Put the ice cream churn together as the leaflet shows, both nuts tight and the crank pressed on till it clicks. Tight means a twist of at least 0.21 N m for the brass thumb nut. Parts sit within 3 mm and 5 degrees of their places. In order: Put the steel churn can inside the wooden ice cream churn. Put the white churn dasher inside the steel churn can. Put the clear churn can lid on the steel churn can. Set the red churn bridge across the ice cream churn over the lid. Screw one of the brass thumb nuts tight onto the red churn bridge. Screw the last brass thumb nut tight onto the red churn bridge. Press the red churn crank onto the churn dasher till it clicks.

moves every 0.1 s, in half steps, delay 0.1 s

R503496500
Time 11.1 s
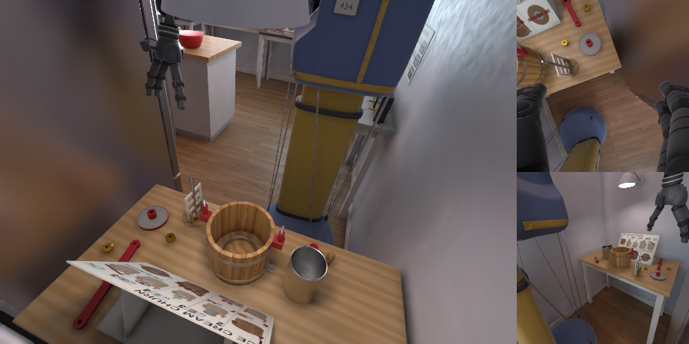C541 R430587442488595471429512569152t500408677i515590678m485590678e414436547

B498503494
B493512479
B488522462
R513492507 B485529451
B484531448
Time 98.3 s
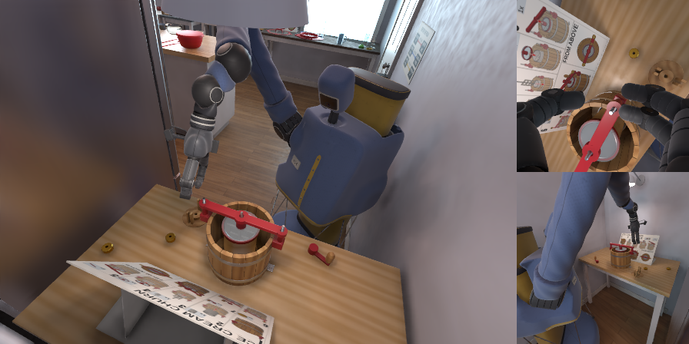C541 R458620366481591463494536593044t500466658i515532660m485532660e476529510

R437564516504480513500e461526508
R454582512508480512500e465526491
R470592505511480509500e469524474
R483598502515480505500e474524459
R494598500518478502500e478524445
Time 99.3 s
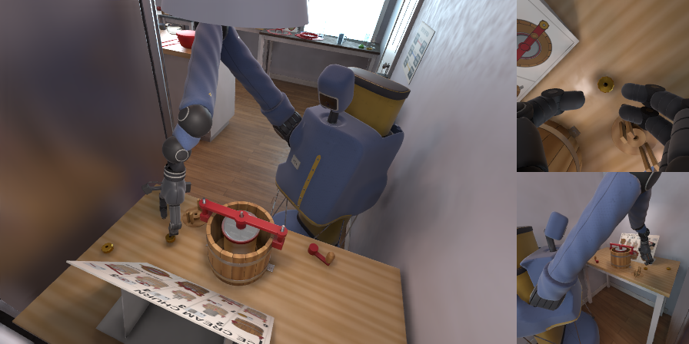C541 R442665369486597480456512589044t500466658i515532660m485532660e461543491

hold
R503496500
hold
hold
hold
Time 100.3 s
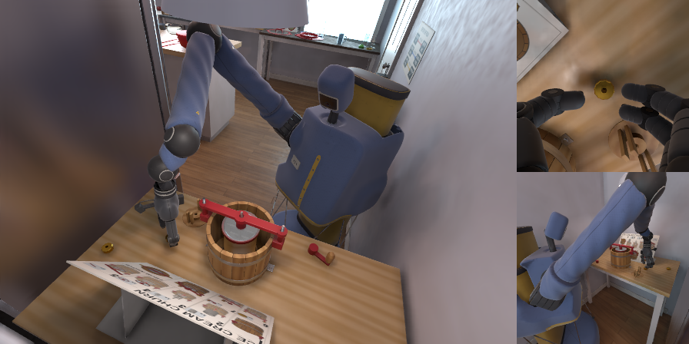C541 R441674368498600496456502590044t500466658i515532660m485532660e460549477

R502528496509500495500
R503524500
R503524500
R501516499
R501504499
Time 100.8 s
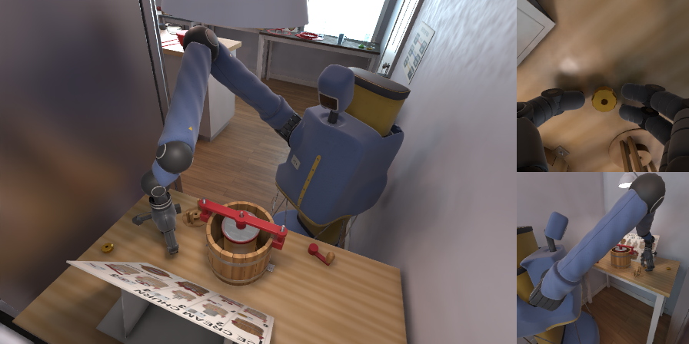C541 R440682367500600500456500590044t500466658i515532660m485532660e458553472

hold
hold
hold
Rt500503500i500497500m500497500
R501498501t500504499i500497499m500498500
Rt500504500i500497500m500497500
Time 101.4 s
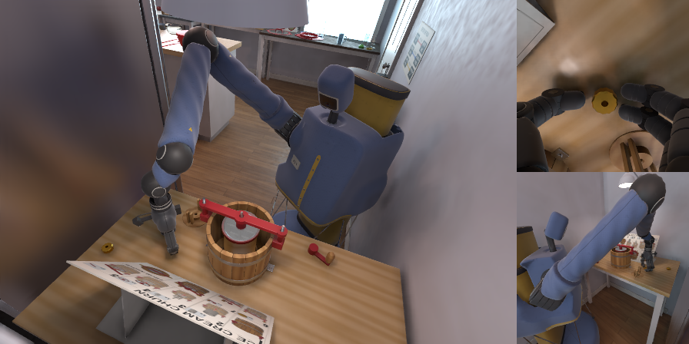C541 R440682367500600500456500590041t500467658i515531660m485531660e458553472

Rt500505500i500495500m500496500
Rm500496500
Ri500495500m500496500
Rt500502500i500495500m500496500
Rt500502500i500495500m500496500
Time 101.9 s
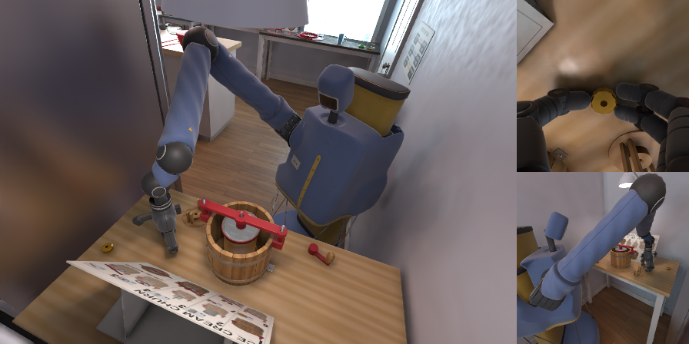C541 R440682367500600500456500590029t500473658i515524660m485525660e458553472

Rt500503500i500495500m500496500
Rt500503500i500495500m500496500
Rt500499500i500495500m500499501
Rt500503498i500497498m500497499
Rt500509495i500494496m500494497
Rt500510495m500493496
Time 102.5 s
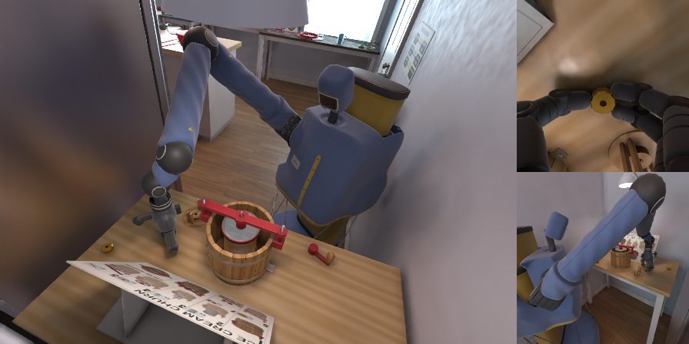C541 R440682367500600500456500590023t500475658i515519660m485522660e458553472

Rt500508496m500494497
Rt500509497i500493497m500493497
Ri500492497
Rm500492497
R503494500t500509496
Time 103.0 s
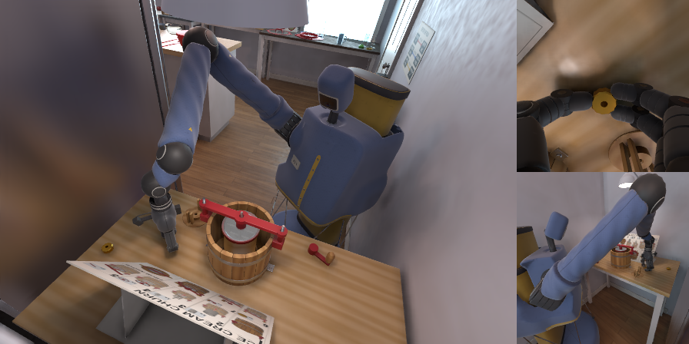C541 R440682367500600500456500590021t500477658i515519660m485521659e458553472

R503482500i500491496
R501468499t500510496m500491497
R503460500494494505500
R504456502487486509500t500511495i500491496m500491496
R503448503482482513500t500512494i500489495m500489495e510468556
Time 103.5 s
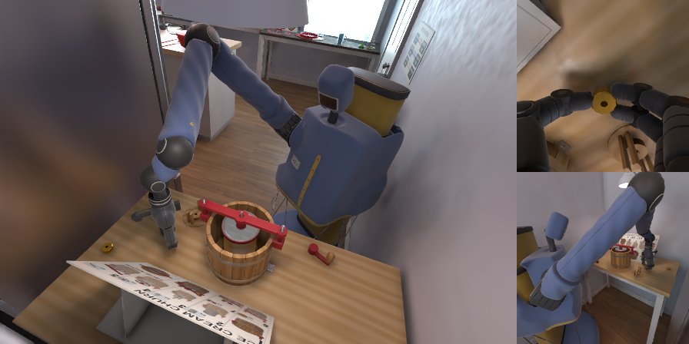C541 R440675367497600497453502588020t500477658i515518660m485521660e460549478

R503440503479480516500
R505434503481478517500
R505430503482476519500
R506424500482474519500
R506420500485472519500e508482560
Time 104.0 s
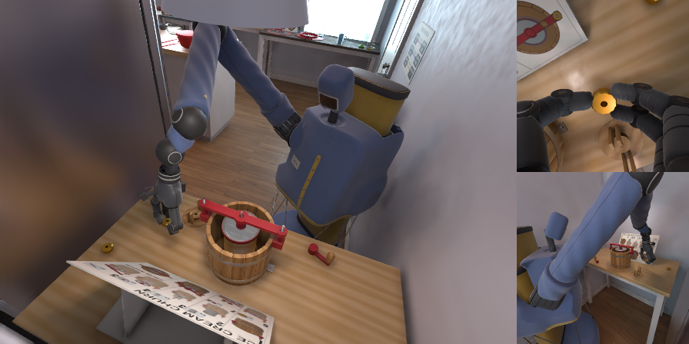C541 R441658368484596477434507575020t500477658i515518660m485521660e465539496

R506414500490472519500e503488554
R508410500495470518500
R511404501499470517500
R517400498503468516500e517486528
R524400497508468512500e518486514
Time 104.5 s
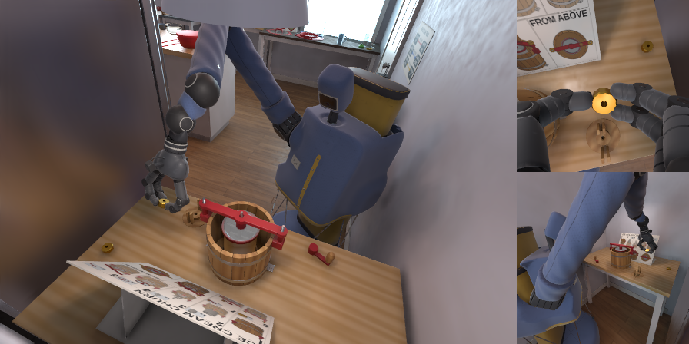C541 R442633368477591465415498553020t500477658i515518660m485521660e470533508

R530408497512470508500e541472498
R547416496518470505500
R560430492521470503500e549474467
R567452491523472498500e531486456
R570470491524472494500e536486447
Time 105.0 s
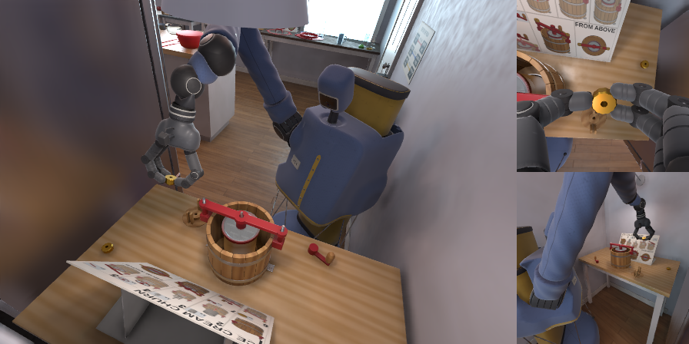C541 R454611367481594472404488524020t500477658i515518660m485521660e483526503

R571486493525474491500
R571500493526476490500
R556518493528478489500
R539532492525480489500
R520536495519486488500
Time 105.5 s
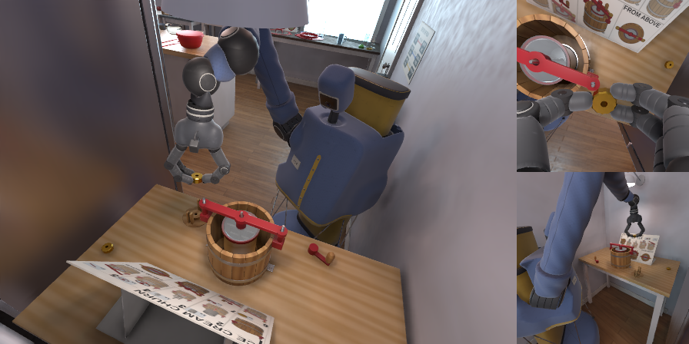C541 R470610366493599489400493500020t500477658i515518660m485521660e493522490

R507528499513490491500
R503514500509494495500
hold
hold
hold
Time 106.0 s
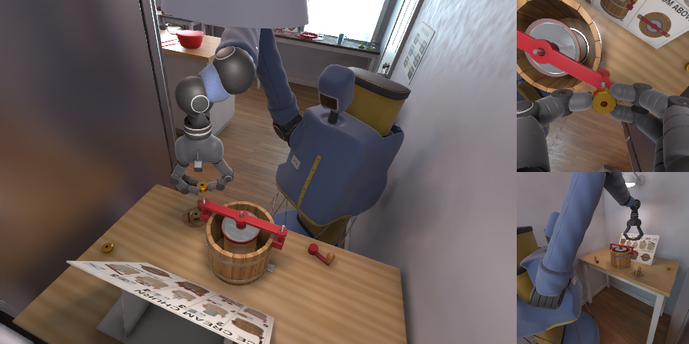C541 R472617365500600500400500491020t500477658i515518660m485521660e496524480

hold
R503500497
R504504499
R504508499501500499500
R503508500
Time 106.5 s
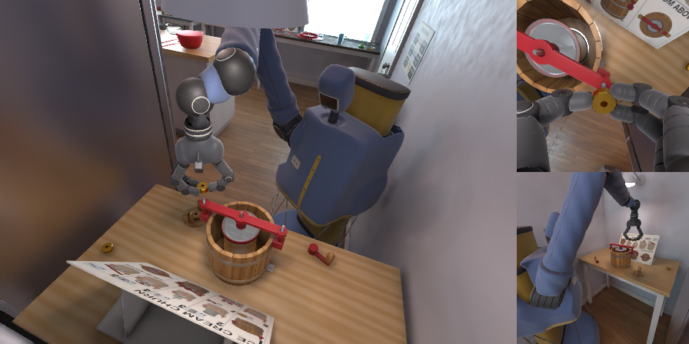C541 R473618365500600501400501491020t500477658i515518660m485521660e495524480

R503508500
R503508500
R503508500
R503506500
R501506499
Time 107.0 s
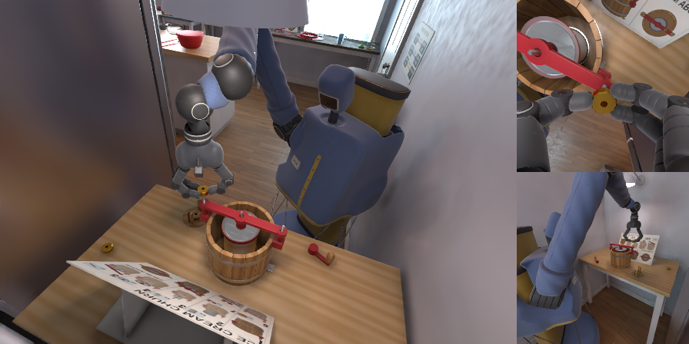C541 R473621365501600501400501491020t500477658i515518660m485521660e493525480

R501508499
R503510500
R503508500
R504508499
R504508499
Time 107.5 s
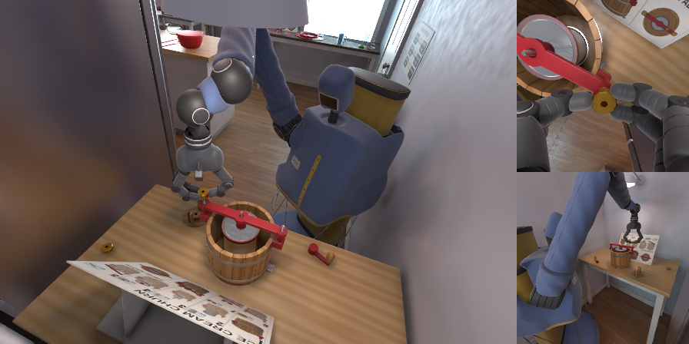C541 R473624365501600501400501491020t500477658i515518660m485521660e492526480

R503508500
R501508499
R501508499
R504508499
R504508499
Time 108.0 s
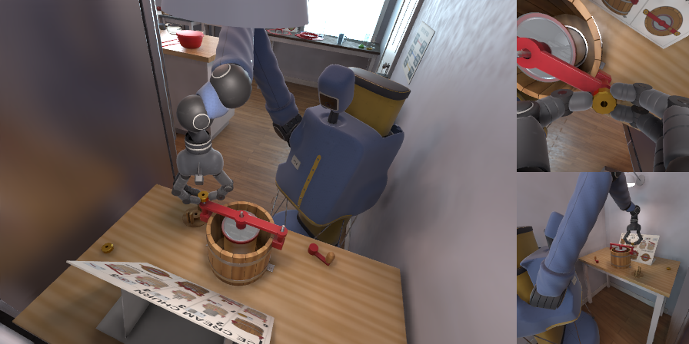C541 R473627365501600501400501491020t500477658i515518660m485521660e490527479

R503508500
R503508500t500512495i500490496m500489494
R504508499
R504506499
hold
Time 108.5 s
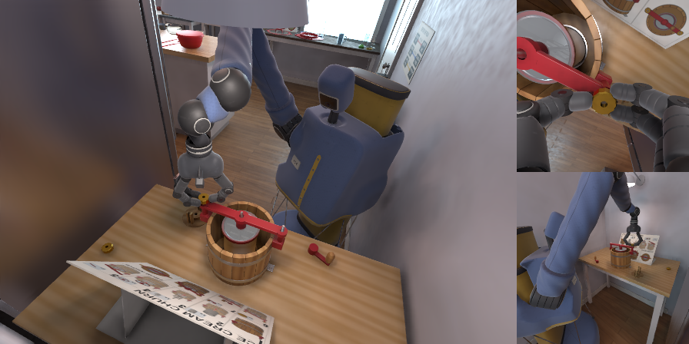C541 R473629366501600501400501491020t500477658i515518659m485520659e488528480

hold
R501498499
hold
hold
hold
R503498500
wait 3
R504502499500544500500
R504504499499588501500
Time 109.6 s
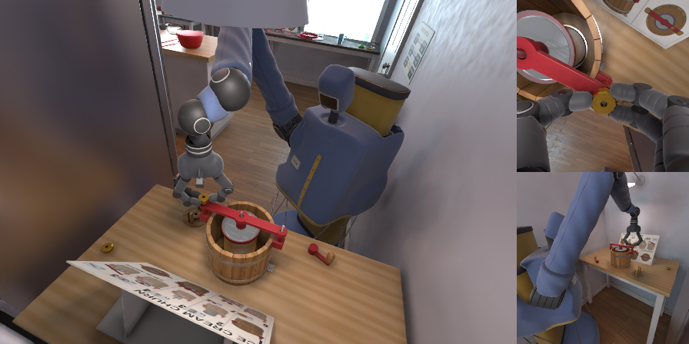C541 R473629366501600501400501496020t500477658i515518660m485520659e486529480

R503504500501604501500
R504504499501606501500
R504504499501604501500
R506504500500600500500
R506504500500600500500
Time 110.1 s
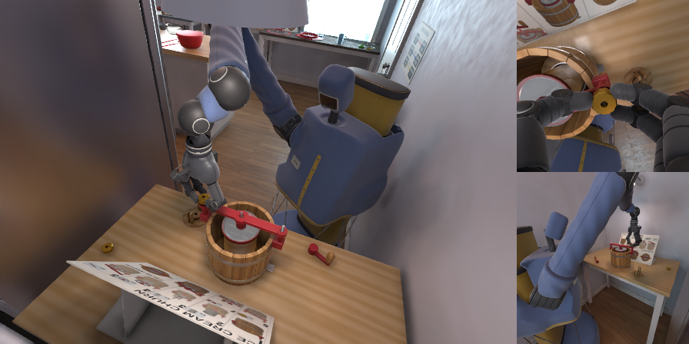C541 R472629365500600500440500580020t500477658i515518660m485520659e475536478

R506504500501602501500
R507504499503602500500e474526486
R507504499501600501500
R507504499501594501500
R507504499501588501500e497504494
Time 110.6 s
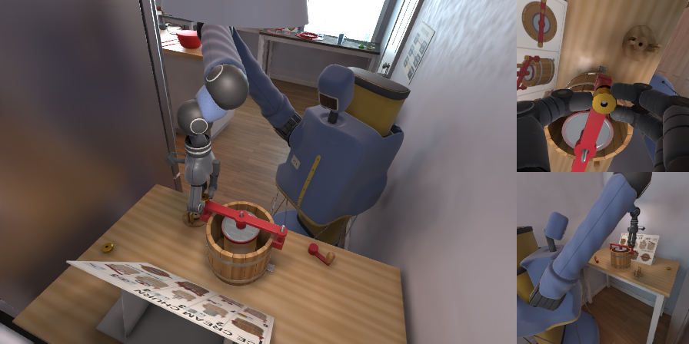C541 R472629365500600500531500595020t500477658i515518660m485520658e467543476

R509504498501586501500e503498497
R510504499501584501500e492508494
R509504498500584500500e500502497
R509504498500584500500m500491497e500502497
R509504498501584501500e492510494
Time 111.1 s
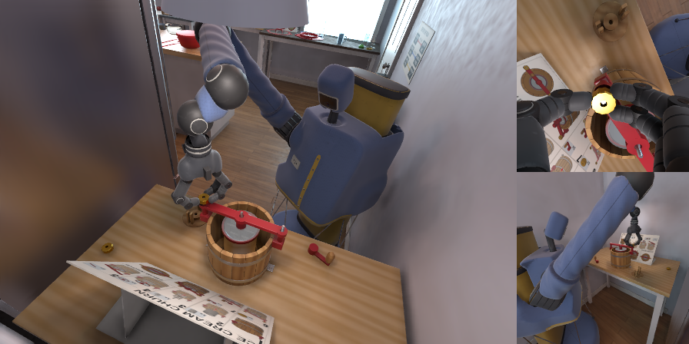C541 R472629366501600500590499543020t500476658i515518659m485519658e468542477

R507504496501584501500e500502494
R507504496501590501500e498504494
R507504496501594501500e489512494
R507504496500590500500e499502496
R507504496500586500500e499504496
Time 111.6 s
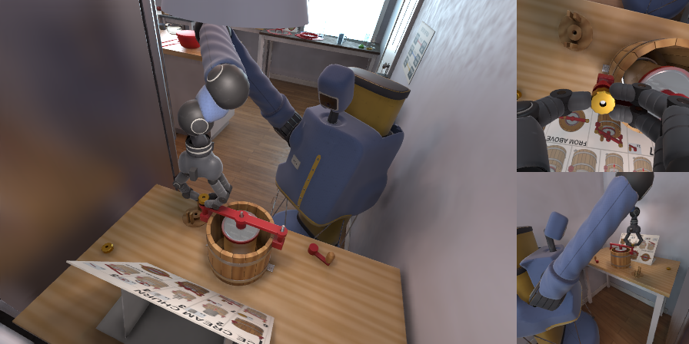C541 R472629366500600500595500469020t500476658i515517659m485519658e467543476

R506504495501584501500e493510493
R506504495501584501500e503500495
R506504495501584501500e498502494
R506504495500584500500e492508494
R504504496500584500500e501500499
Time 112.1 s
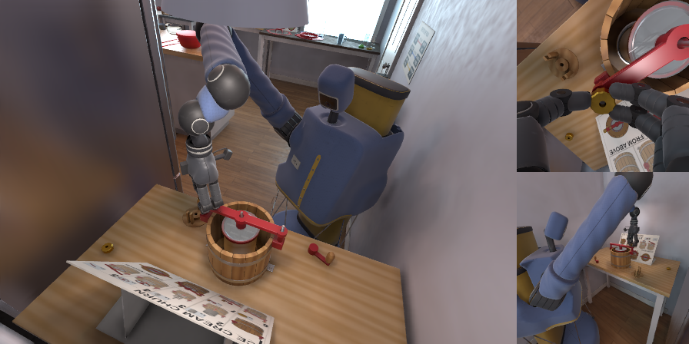C541 R472629366500600500536500407020t500475658i515516659m485519658e468542476

R504504496501584501500
R504504496501584501500e495508494
R504504496500586500500e501500499
R506504498500588500500
R506504498501590501500t500512495i500494497m500493497e481518493
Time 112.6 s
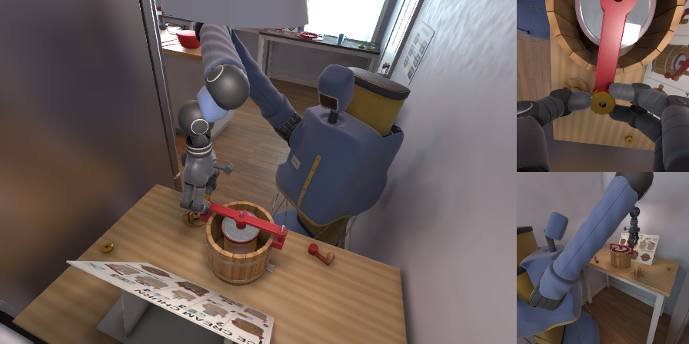C541 R472629366501600500457501410020t500475658i515516659m485519659e467543476

R503504497501564501500t500505498i500497499m500496499e492508494
R504504496501528501500t500499500i500499500m500499500e503498497
R506504498500508500500t500498500i500501500m500501500
R504504499500502500500t500497500i500503500m500502500
Rt500496500i500504500m500503500
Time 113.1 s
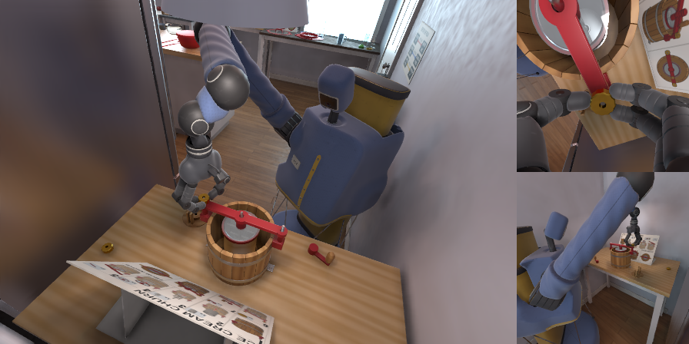C541 R472629365501600500426501433023t500473658i515518659m485521659e467543476

Rt500493501i500512500m500507500
Rt500496500i500510501m500509501
Rt500499500m500506501
R503496500t500497502i500501500m500501500e504496499
R501494501t500496501i500501500m500500501e513490502
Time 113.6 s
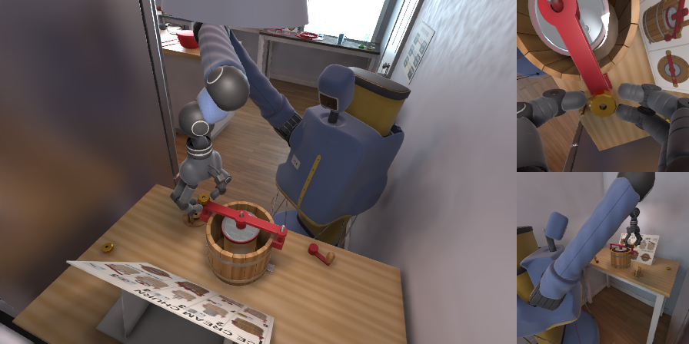C541 R473630365501600500426501433038t500468659i515529660m485529660e467543476

R501490501t500501499e517486504
R500490500499500501500e517484507
R500490500t500503499e514486506
Rt500502500e506496500
hold
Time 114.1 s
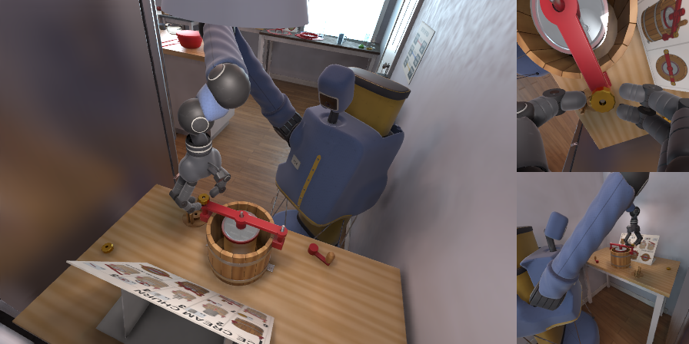C541 R472628366500600500426500433039t500468658i515529660m485529660e472539478

R503498500
hold
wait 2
R504498499
hold
hold
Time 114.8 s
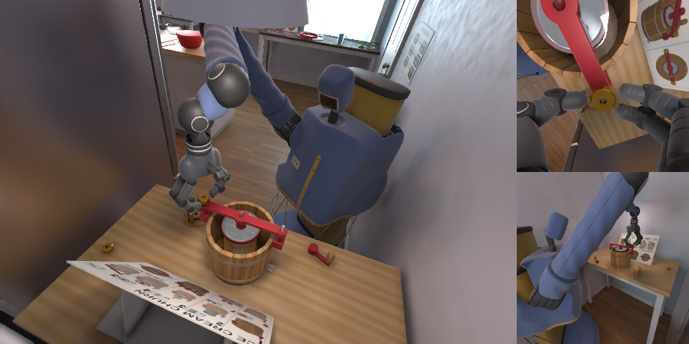C541 R472628366500600500426500433038t500469658i515529660m485529660e471539478

R503498497501458501500e537472502
R501498499501416501500e555460507
R506496500500408500500
R501500501500412500500
R499500499500414500500
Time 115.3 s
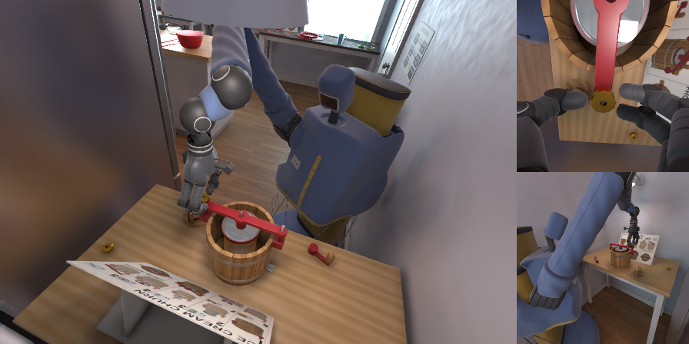C541 R472628366500600500482500402038t500469658i515529660m485529661e481532479

R501500499500406500500
R503498500500400500500e532478503
R503498500501398499500
R503496500500396500500e541478501
R501498499500394500500
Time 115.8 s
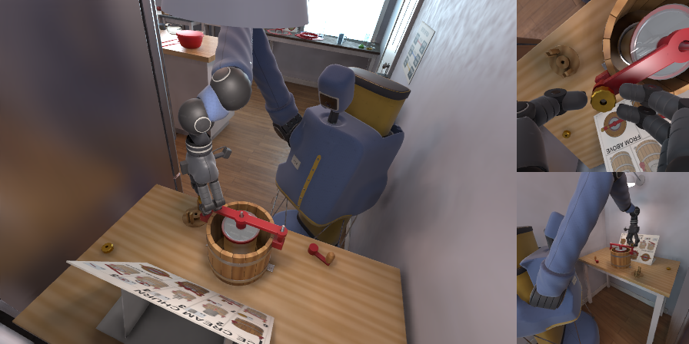C541 R472628366500600501570500428038t500469658i515529660m485529661e491526480

R503496500500392500500e547478501
R503498500500392500500
R503498500500392500500
R501498499500392500500e547482496
R501498499500392500500
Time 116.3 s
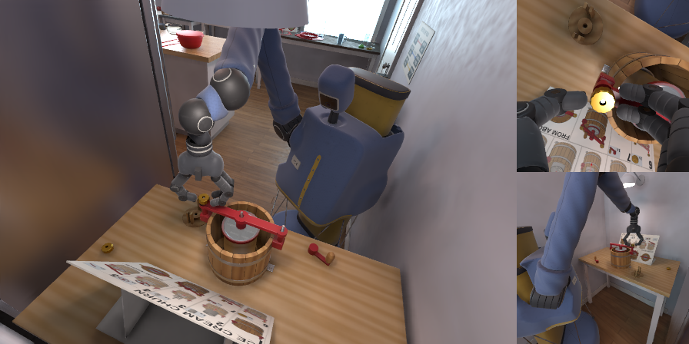C541 R472628366500600500597500524038t500469658i515529660m485529661e505520480

R504496499500392500500
R503496500500392500500e546488491
R503498500500392500500
R503498500500392500500
R501498499500392500500e545494484
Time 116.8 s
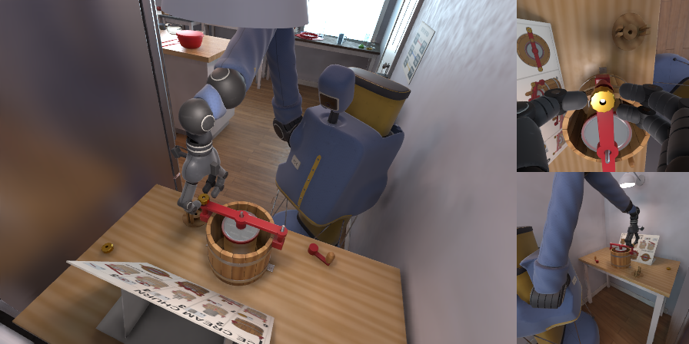C541 R472628366499600500528500596038t500469658i515529660m485529661e518516478

R501498499501394499500
R503498500501400499500e526498487
R503498500499404499500e504500496
R500498500499406499500e496500498
R501498499500406500500e495502497
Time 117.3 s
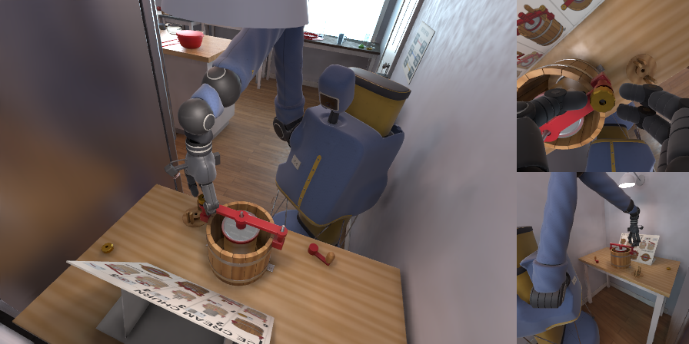C541 R472628366500600500437500577038t500469658i515529660m485529661e525515476

R504498499500406500500e495502497
R504498499500406500500e496502498
R503496500500406500500t500505500i500495500m500494499e495502497
R503498500501406501500t500512500i500488500m500487499e495502497
R503498500501408501500i500488500m500488500e496502496
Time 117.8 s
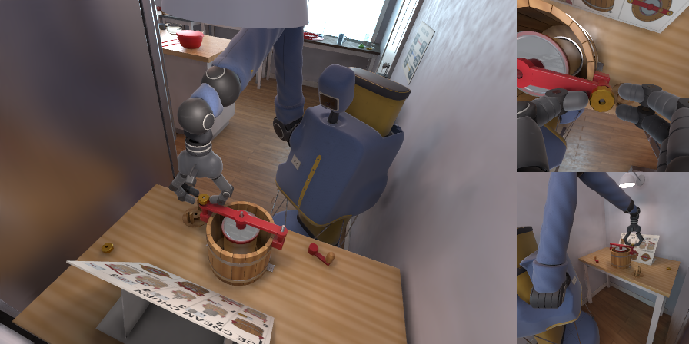C541 R472628366500600500400500498028t500474659i515525660m485524660e525515476

R503498500500438500500t500497500i500495500m500495500
R500498500500476500500t500498498
Rt500504496i500495497m500495497
Rt500512494i500491495m500491495
R503498500500504500500t500510496i500493497m500493497
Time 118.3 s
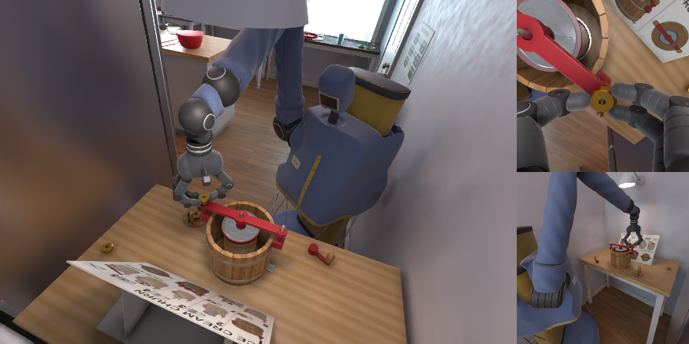C541 R472628366500600500405500470021t500474658i515519659m485518659e526515475

R503496500500536500500t500512496i500491497m500491497
R501496499500578500500t500511496
R501498499500600500500t500512495i500490496m500489495
R501498499499604501500t500514493i500489494m500488494
R501498499499604501500i500488494
